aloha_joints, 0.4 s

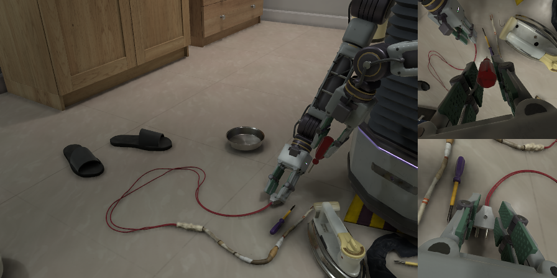R joints 6 10 -25 31 -6 14 21, 461 -246 38, 70 20 -69, 27 -96 0, 33. L joints 45 18 -92 83 42 -53 -83, 452 -87 284, 17 -29 -94, -32 89 -33, 26. Torso joints 17. Camera 1084 489 756, -41 -77 -49, -88 48 -2
[0.788, 0.308, -1.602, 1.456, 0.732, -0.919, -1.456, 0.24, 0.097, 0.174, -0.436, 0.543, -0.112, 0.243, 0.358, 0.30, 0.017]

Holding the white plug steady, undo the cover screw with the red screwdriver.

[0.771, 0.239, -1.605, 1.358, 0.726, -0.879, -1.470, 0.00, -0.047, 0.123, -0.249, 0.808, -0.186, 0.121, 0.152, 0.01, 0.017]
